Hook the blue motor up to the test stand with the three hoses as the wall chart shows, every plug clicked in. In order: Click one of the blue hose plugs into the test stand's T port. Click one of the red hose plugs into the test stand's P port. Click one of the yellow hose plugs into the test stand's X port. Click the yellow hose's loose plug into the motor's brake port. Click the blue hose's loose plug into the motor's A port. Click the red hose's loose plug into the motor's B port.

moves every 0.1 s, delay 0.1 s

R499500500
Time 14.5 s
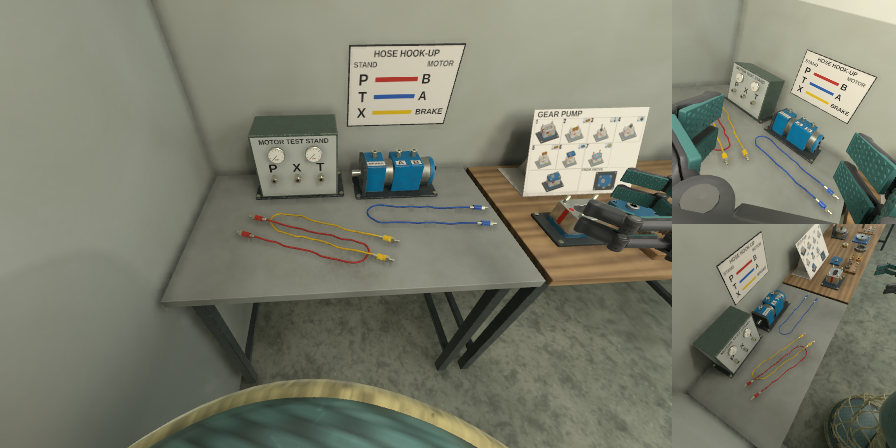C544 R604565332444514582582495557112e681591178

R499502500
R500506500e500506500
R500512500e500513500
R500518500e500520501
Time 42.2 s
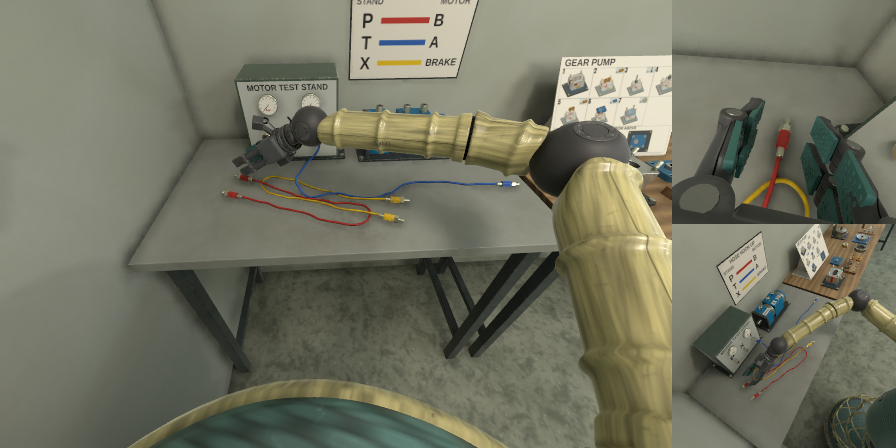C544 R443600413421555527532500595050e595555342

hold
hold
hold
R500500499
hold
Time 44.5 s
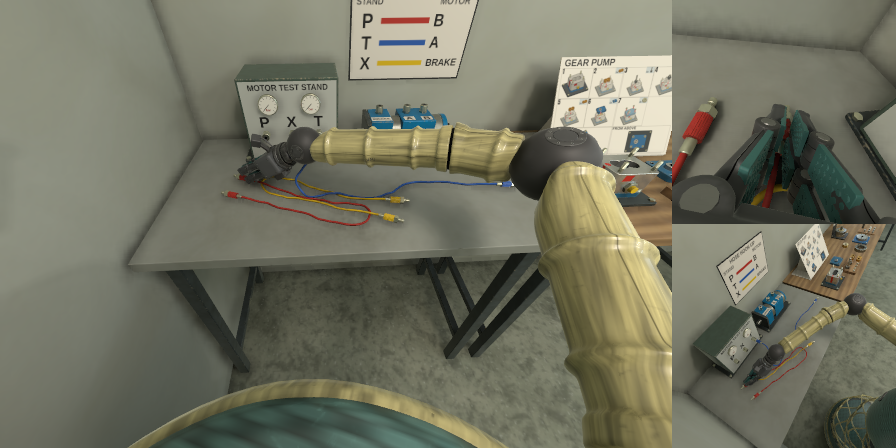C544 R439612417422555531537500593009e590559345

R500495500
R500491499500501501500
R500487499500503500500
R501485498500507500500
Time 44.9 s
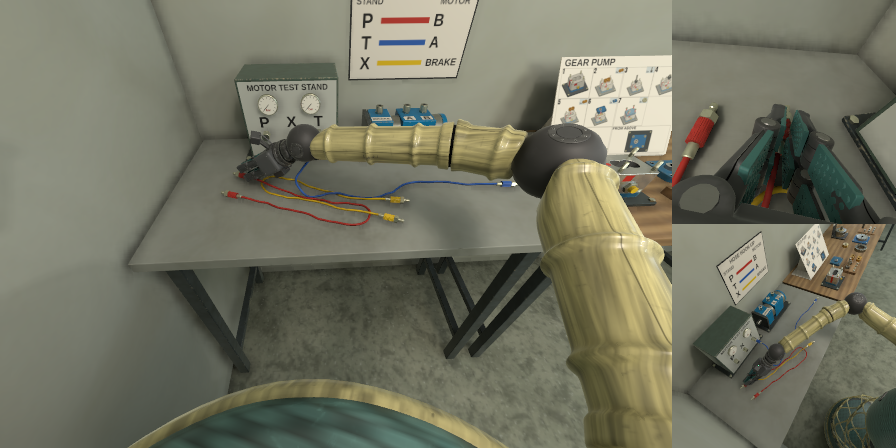C544 R439609417422554532538501592009e590557344

R501486498500511500500e488449491
R502488497500512500500e490458491
R503489497500513499500e497481495
R504489497500514500500e503499499
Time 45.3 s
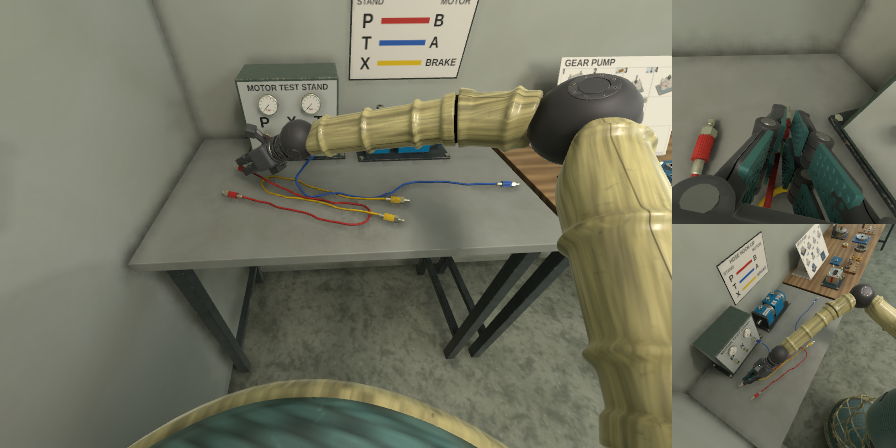C544 R440604416428554544552500586009e586539341

R505490497500515500500e506509501
R508489497500517500500
R510489497500520500500
R511489497500521501500
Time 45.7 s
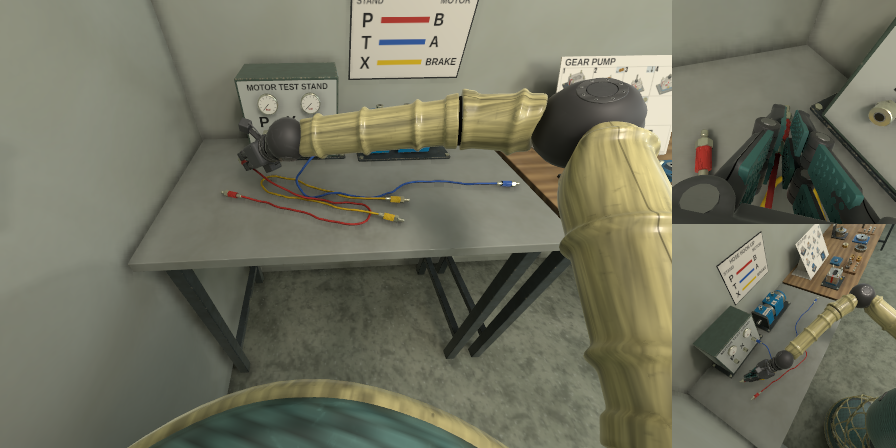C544 R443599415441554559571500571009e588541341

R510491497500521501500
R510492497500520500500
R510491498500520499500
R510491498500521499500
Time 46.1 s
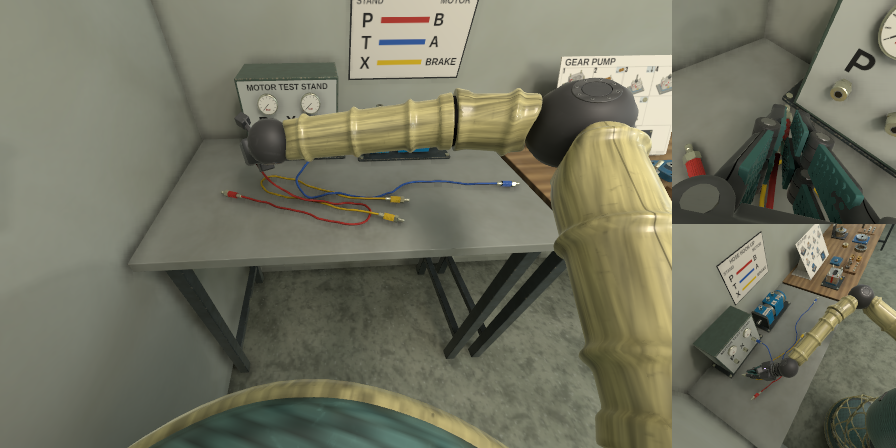C544 R448594413461554575589500546009e586541341

R509492501500521500500
R507494506499520500500
R505496510499518499500
R502497513500513499500
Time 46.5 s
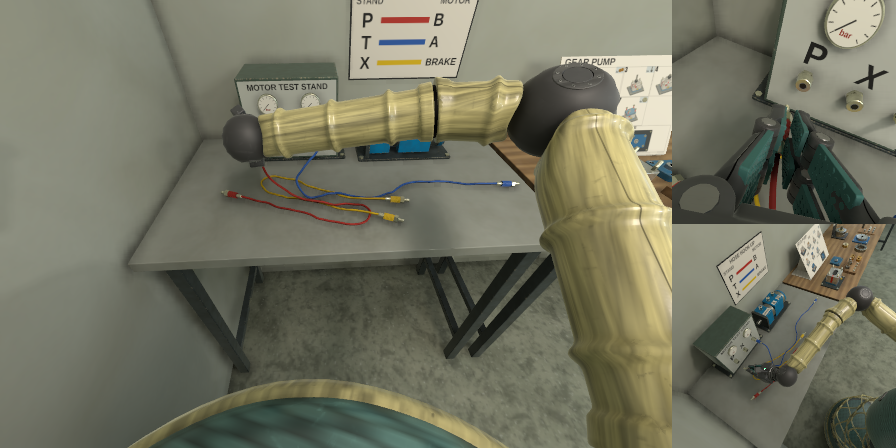C544 R451591415484554583598501518009e577537342

R500498512500507500500
R500500509500503500500
R500500505
R499500502
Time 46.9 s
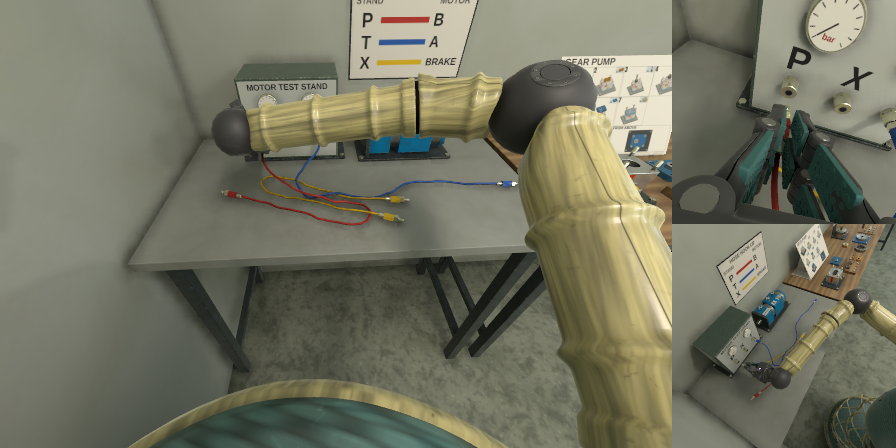C544 R451590420493554584600500508009e571536342

hold
hold
R500500503
R499500507
R499500512
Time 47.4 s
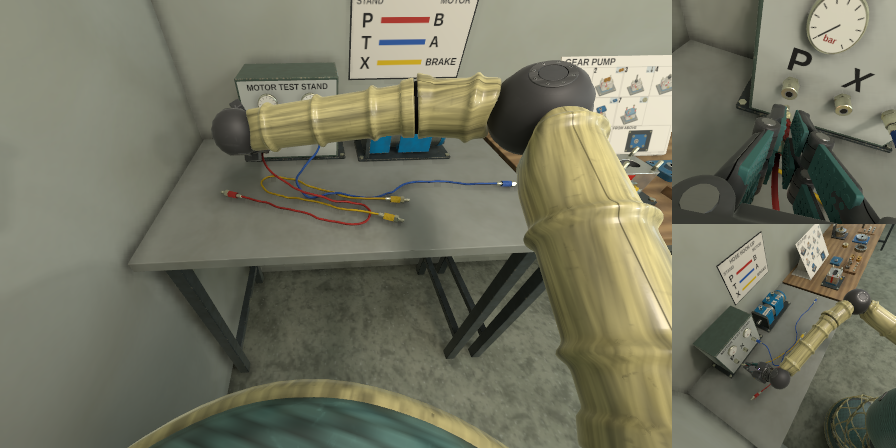C544 R451590421493554584600500508009e570536343

R499500514
R499500514
R499500514
R499501514
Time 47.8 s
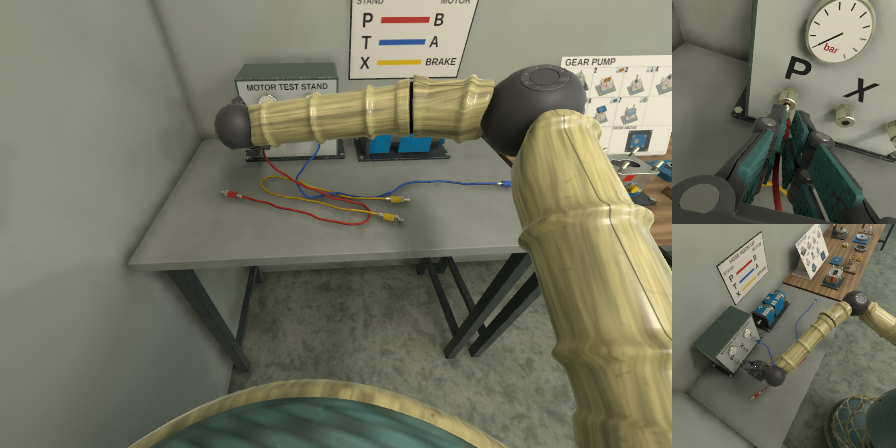C544 R451591426493554584600500508009e569538343

R499501516
R499502518
R500503523
R500504522
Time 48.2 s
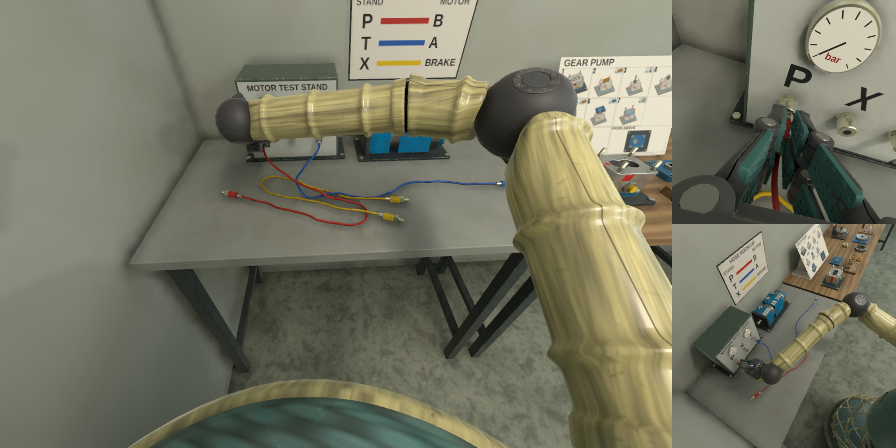C544 R450590430493556583600500508009e567539344

R500504525
hold
R500504524
R500503518
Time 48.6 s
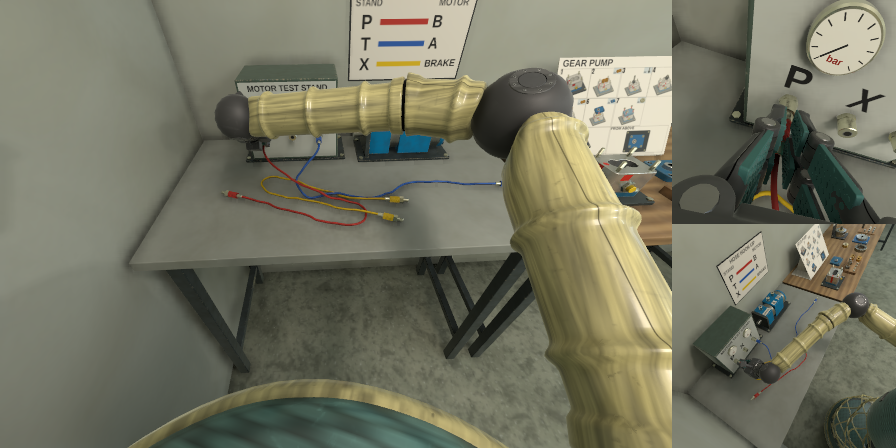C544 R450590431494558581600499508009e566539345

R500502511
R501501503
R501501496
R501501494
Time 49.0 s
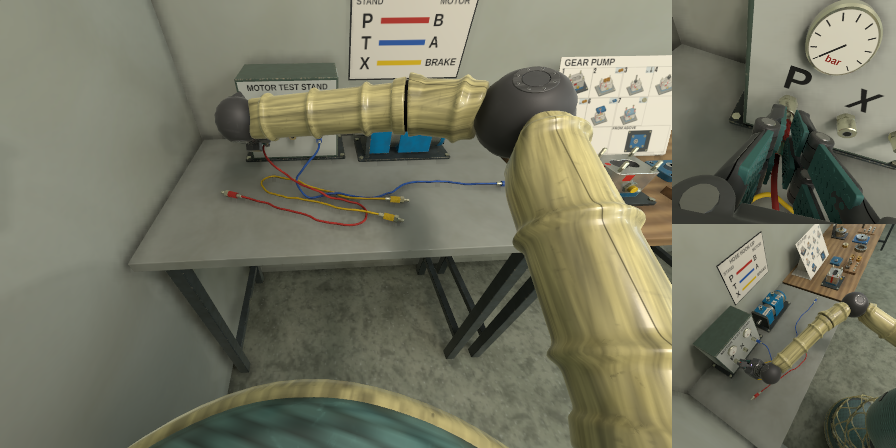C544 R450590430493555583600500508009e567538344

hold
R500501495
hold
R500499499500500500500
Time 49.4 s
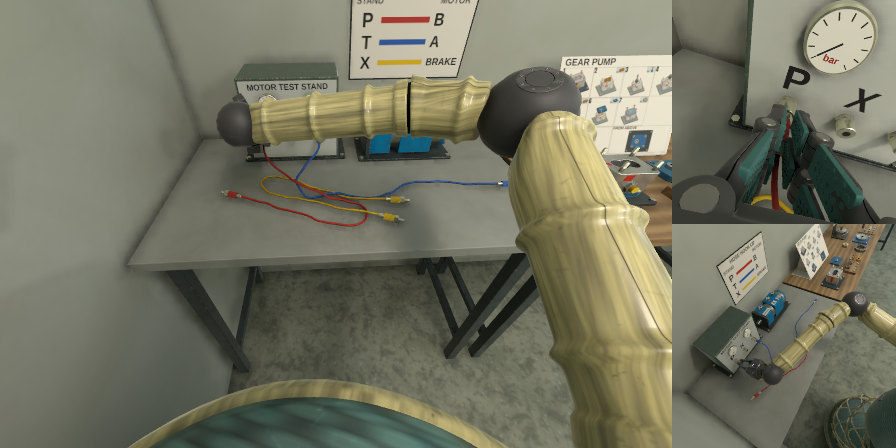C544 R451590429493553585600500509009e568538343

hold
hold
hold
R500499499
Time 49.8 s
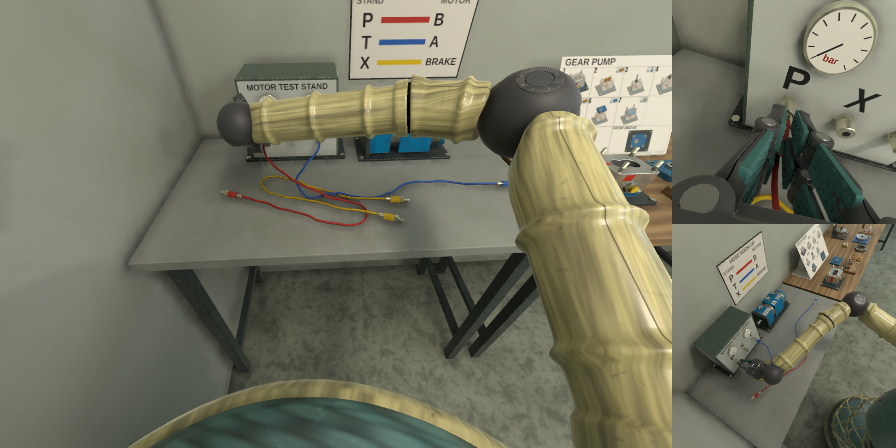C544 R451590429492553585600500509009e568538343

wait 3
R500499499500500500517
hold
R500500500
hold
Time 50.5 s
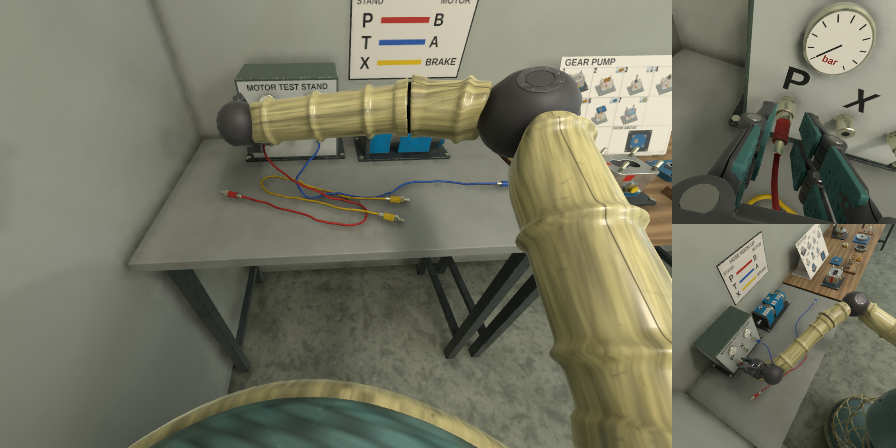C544 R451590429492553585600500509026e568538343

hold
R500497496499501500500
R501492491
R508484484499502500500
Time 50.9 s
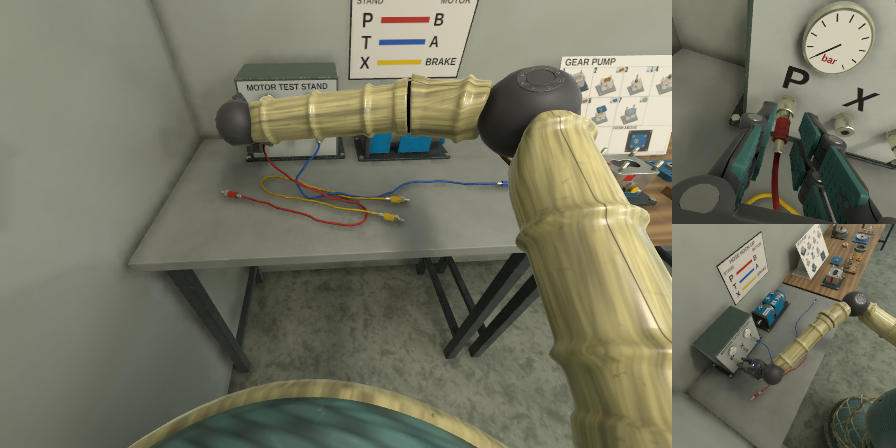C544 R451589428493554584600500508026e568538343

R517478477499504500504
R527480472499510500500
R534489469499519500512
R537498469499526501500
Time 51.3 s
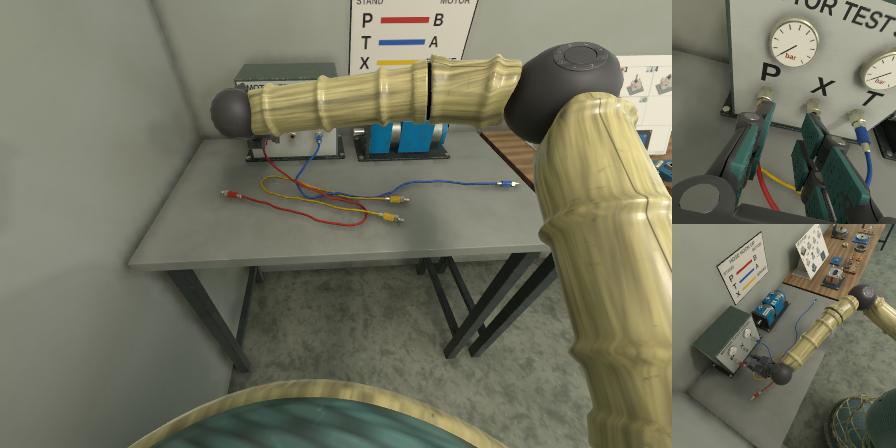C544 R459582418502554584600501497033e573531341

R539505470499529501508
R540508472498531500500
R540508473498532500503e487487496
R540509474498533501500e483469488
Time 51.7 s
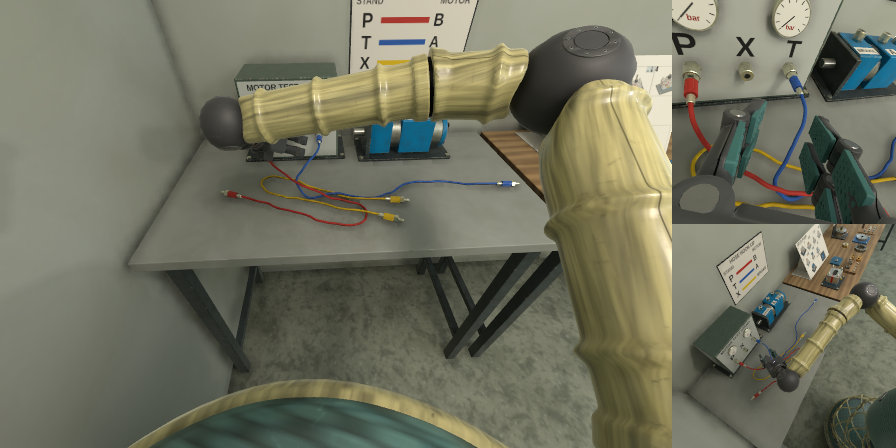C544 R476584405535556575590502456049e573527339

R540508474498532501500e480459482
R541507474498532500500e479458479
R542508475498533501500e480461478
R543508476498533501500e481463478
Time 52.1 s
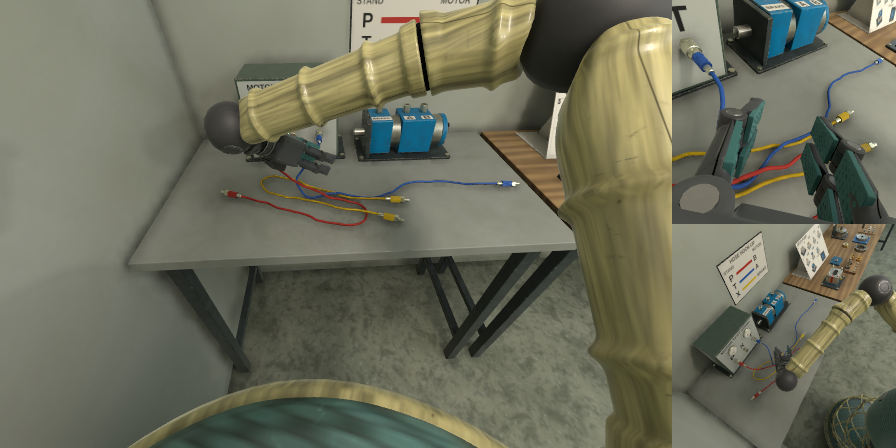C544 R494587394564558551561502421050e566512332

R543508475498532501500e481465478
R543509476499531501500e482468477
R544512477499530501500e482472478
R542515478499525502500e492481484
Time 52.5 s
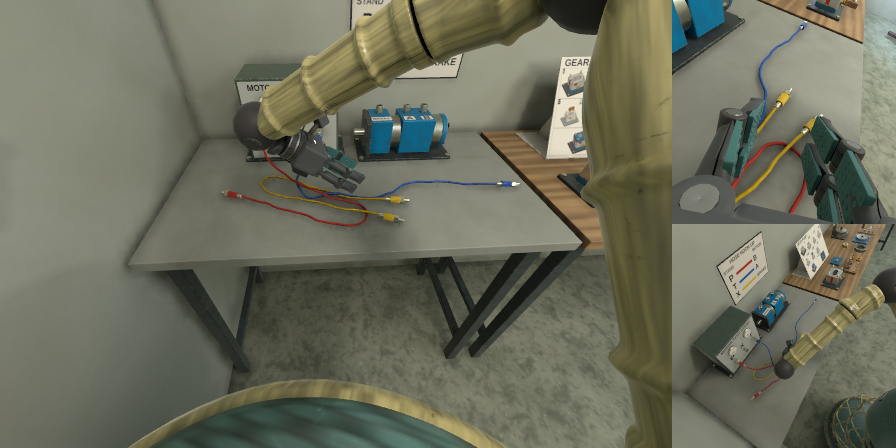C544 R513592384579559516519501402050e558497323

R538518480499518501500
R529519485499510501500
R517516492
R507510496500501500500
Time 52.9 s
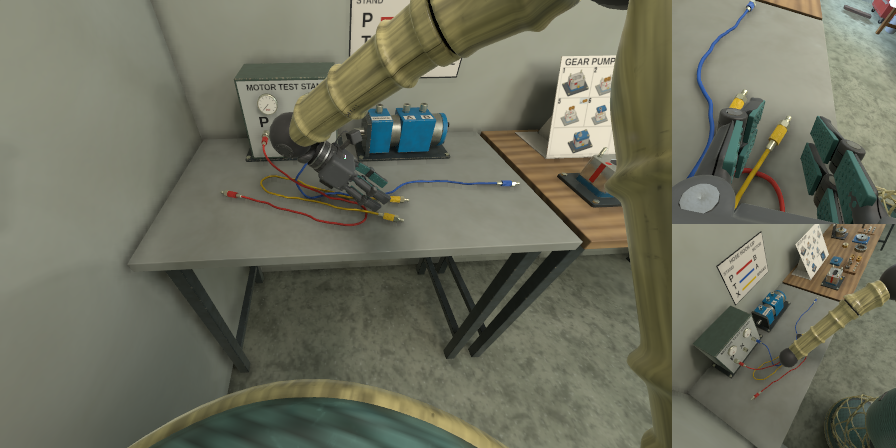C544 R527599376580560498498500400050e559493319

hold
hold
hold
R500500500500500500494
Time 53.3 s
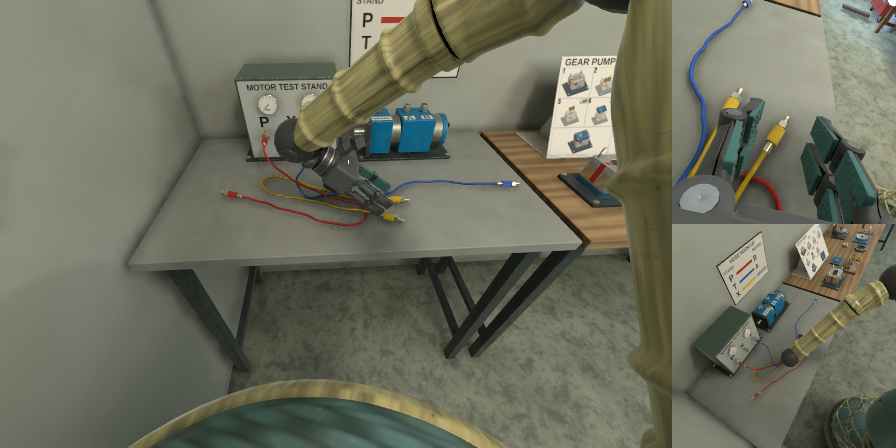C544 R529601376580560498497500400050e560493319

R502504501500499500500
R505509502500497500489
R507514504500496500500
R508517504500495500496
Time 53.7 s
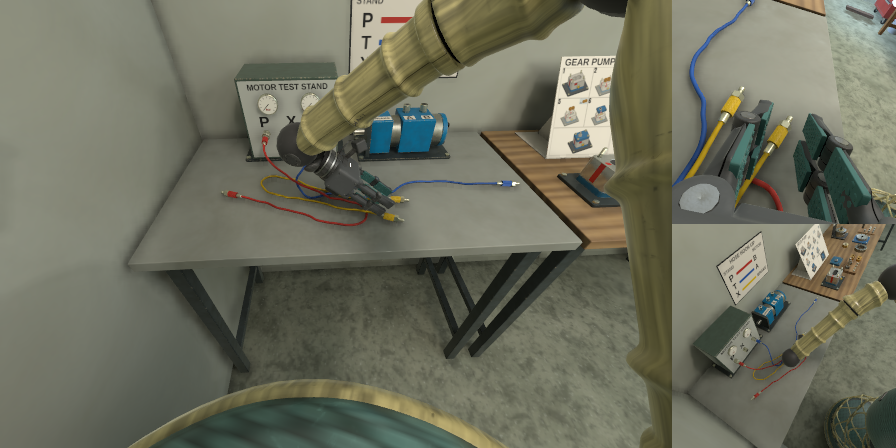C544 R530604376580560500500500400035e561494320

R507516503
R504513501500498500500
R501510501
R499507500
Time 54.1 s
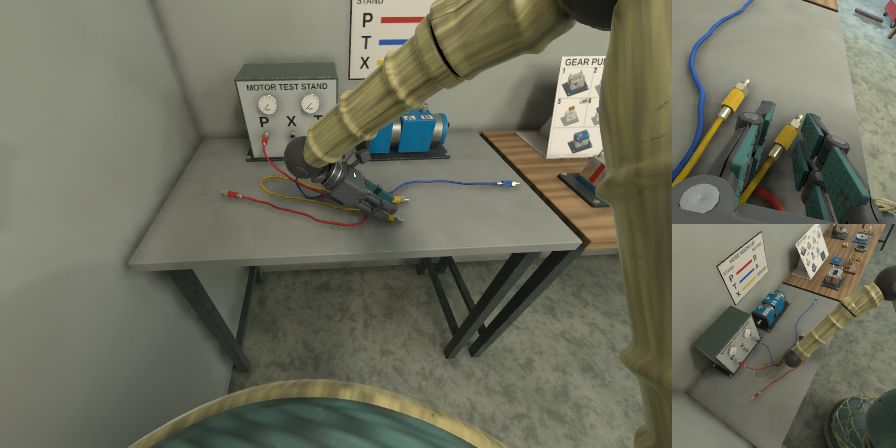C544 R533610378580560504504500400030e562496322

hold
R500500500
R500500500500500500470
R500500500
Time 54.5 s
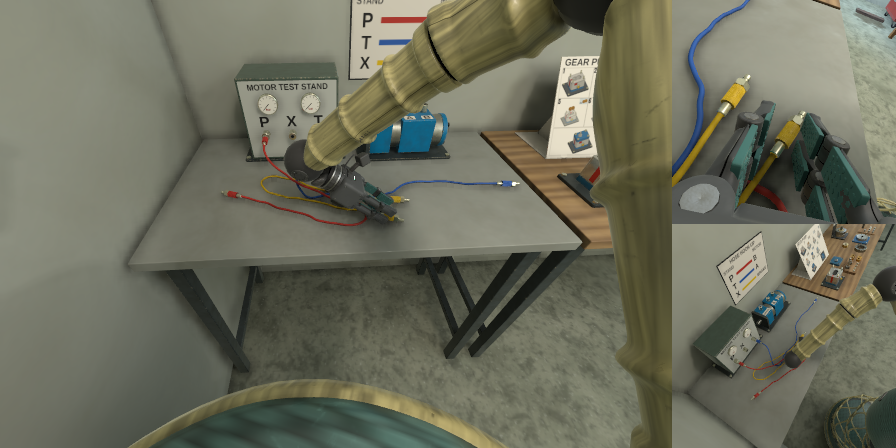C544 R532611378580560504504500400030e561497323

hold
hold
hold
hold
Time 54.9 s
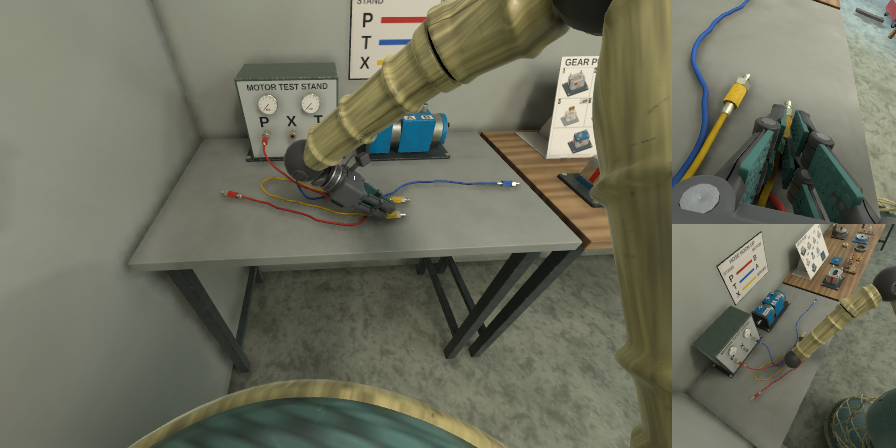C544 R532611378580560504504500400009e561498323

R499494500
R497487501
R490479505500498500500
R481474509500494500500
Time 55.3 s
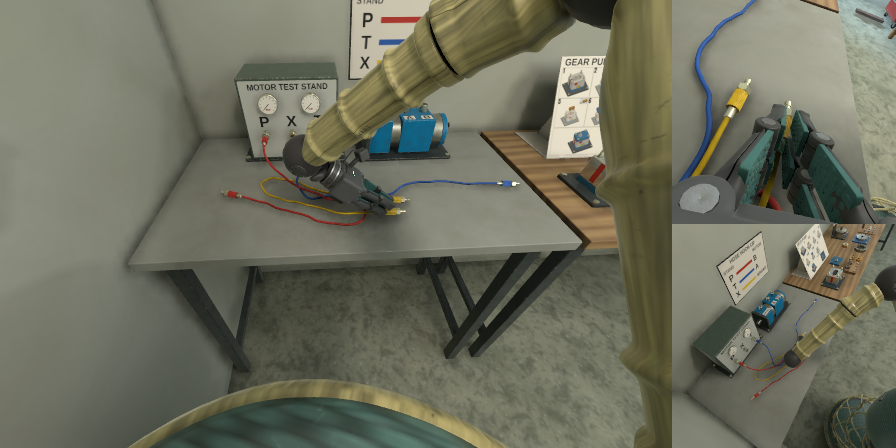C544 R531608378580560504505500400009e561496322

R471475512500487500500
R465480513500480499500e487491493
R462485515501474499500
R461488516501471500500
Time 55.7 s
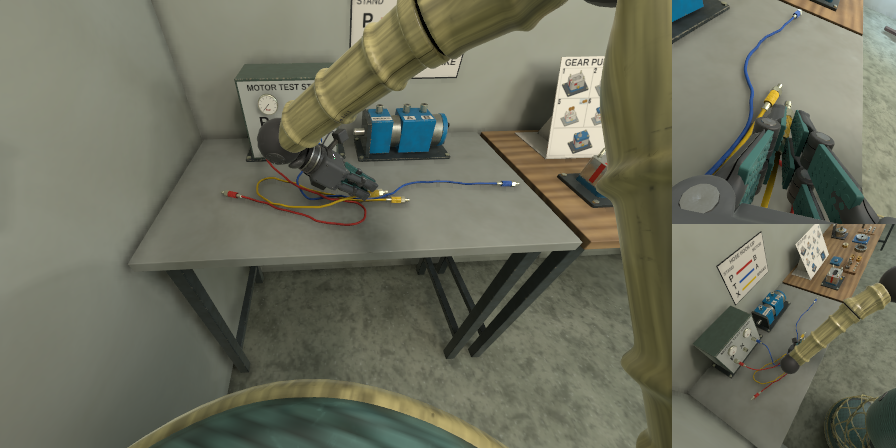C544 R518598384577560522527500404009e556492318

R462489516500470500500
R463490516500470500500
R463490516500470500500
R463490516500470501500
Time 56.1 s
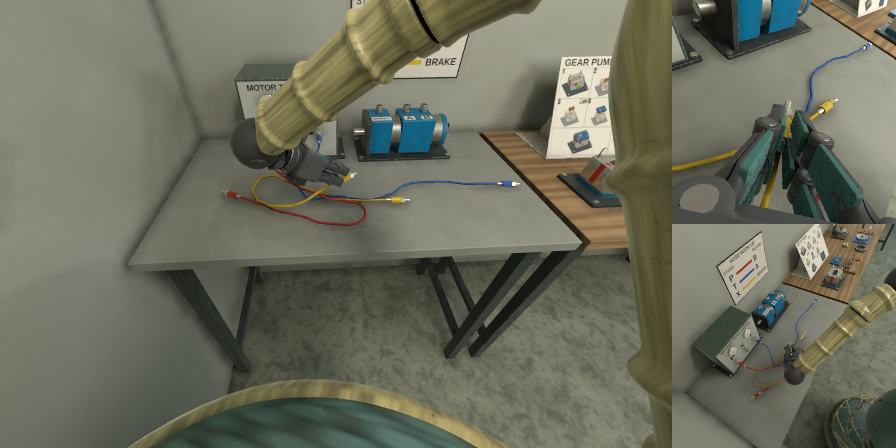C544 R502594391561560552565499424009e554489315

R464489517501470501500
R465490519501470501500
R466491521500470500500
R467492523500470500500
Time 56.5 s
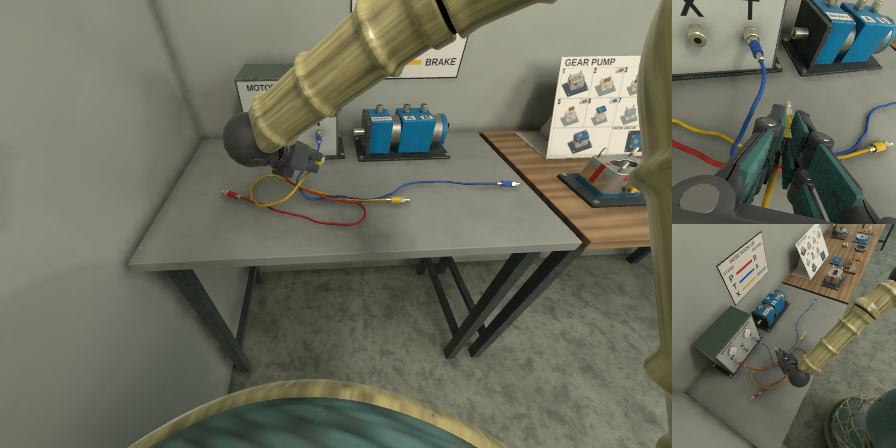C544 R486589398533560573591500459009e558487314

R471495528500470501500
R475498533501472501500
R482503537501479501500
R487506536500486500500
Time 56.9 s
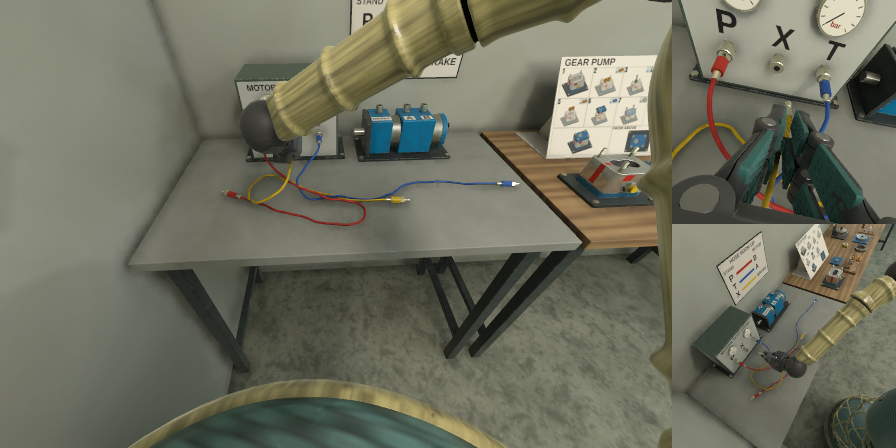C544 R474588411501560580600500499009e566491318

R492506527500493500500
R497505516
R500503507
hold
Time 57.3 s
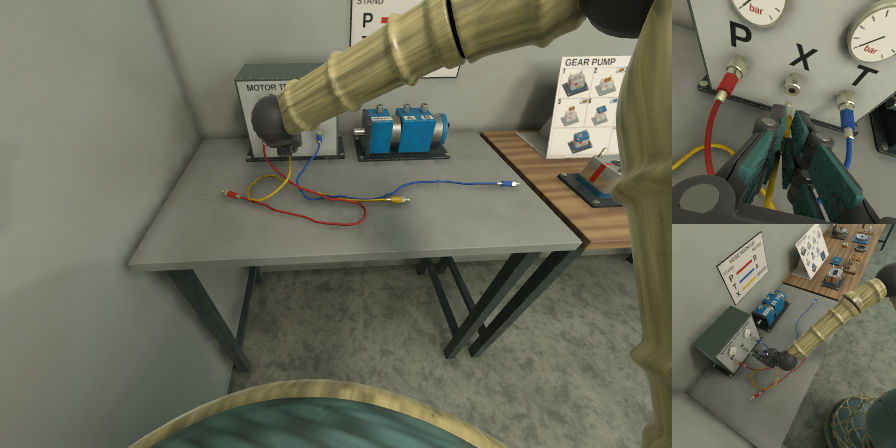C544 R471590421494560580600500508009e567498323

hold
hold
R500500503
R500500508
R500500512499499500500
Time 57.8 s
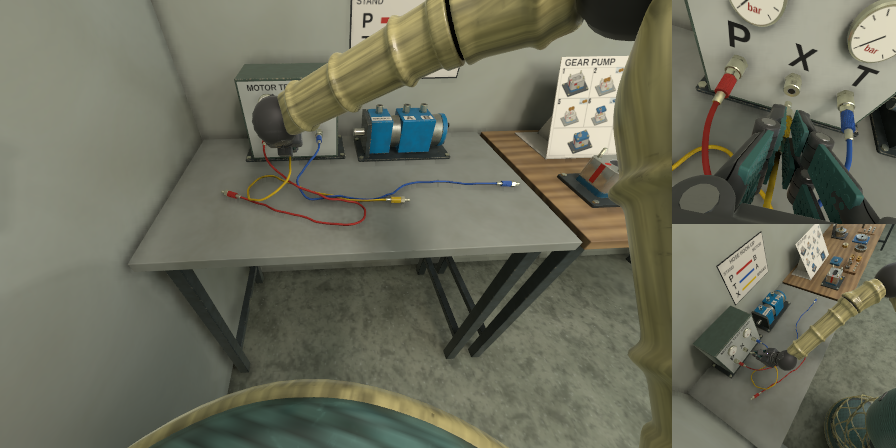C544 R471590422494560580600500508009e567499323

R500500514
R500500514e496504503
R500501513
R499500513
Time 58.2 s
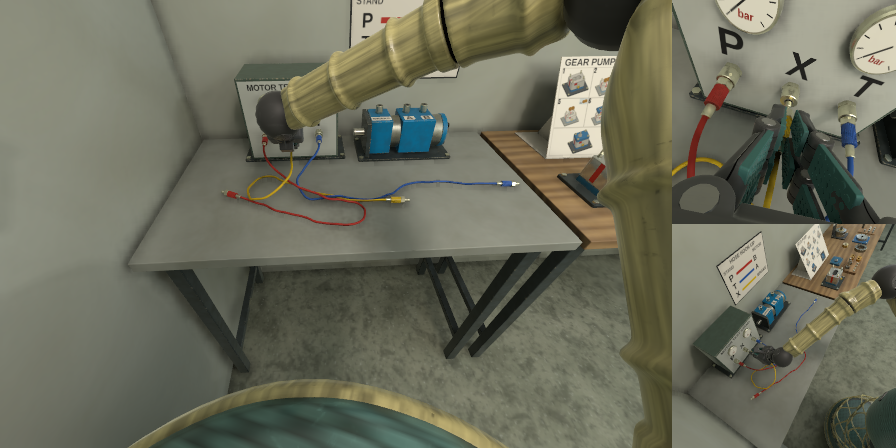C544 R471591428493561579600500508009e566501325

R499500517
R499502519
R500502522
R500503524
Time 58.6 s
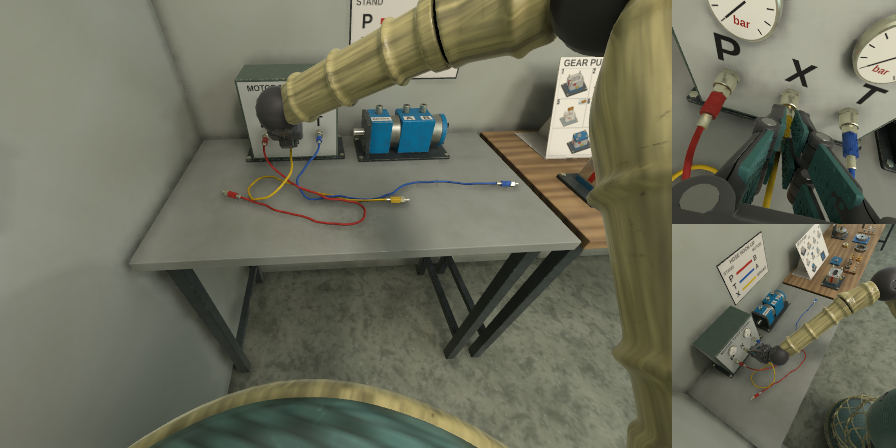C544 R470590431494563578600500509009e565502327

R500503523
hold
R500503522
R500502517
